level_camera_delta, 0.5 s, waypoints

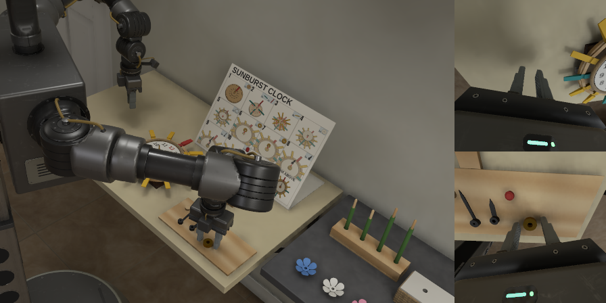R 61 1114 973, 0 100 0, 88 0 -47, 42. L -223 1041 1500, 0 100 0, 34 0 -94, 22. Base. Camera 1138, 6 63 77, 99 -10 0

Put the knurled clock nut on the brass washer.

R500503500500500500475 L500500500500500500500 B500500500
